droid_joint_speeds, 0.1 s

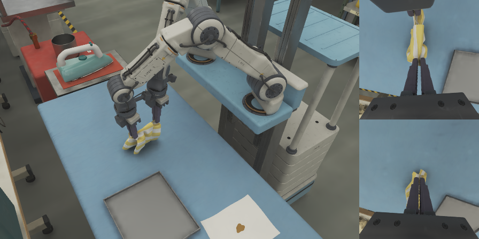R joints -31 25 117 -9 40 25, 608 -12 963, 2 -10 -99, -23 97 -10, 2. L joints -17 40 89 11 56 23, 715 13 962, -13 -13 -98, -23 97 -10, 6. Torso joints 731. Camera 970 710 1745, -39 -60 -70, -84 54 0

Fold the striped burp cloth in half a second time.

[-0.07, -0.23, 0.00, -0.25, 0.24, 0.23, 1.00, 0.03, -0.17, -0.02, 0.21, 0.11, -0.14, 0.91, 0.002]
